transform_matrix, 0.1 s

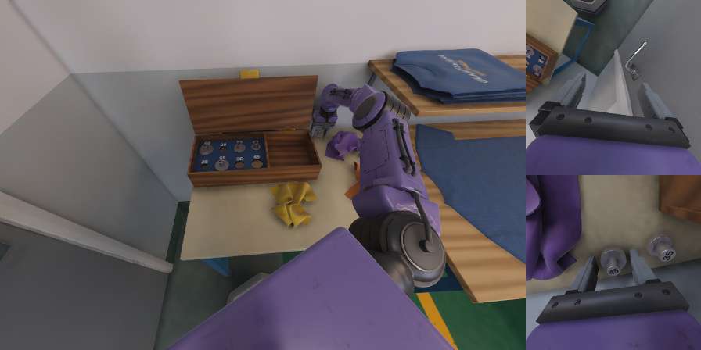R 550 -631 19, 8 -5 -100, 54 84 0, 58. L 471 351 491, 0 0 -100, 0 100 0, 94. Base. Head -31 54. Camera 112 -38 615, 50 -30 -81, -52 -85 0
right matrix: -0.840 0.536 0.081 0.550 0.534 0.844 -0.051 -0.631 -0.096 0.000 -0.995 0.019; gripper: 0.058
left matrix: -1.000 0.000 0.000 0.471 0.000 1.000 0.000 0.351 0.000 0.000 -1.000 0.491; gripper: 0.094
base: 0.000 0.000 0.000
head: -0.548 0.948

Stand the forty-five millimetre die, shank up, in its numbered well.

right matrix: -0.840 0.537 0.082 0.550 0.534 0.844 -0.052 -0.631 -0.097 0.000 -0.995 0.019; gripper: 0.018
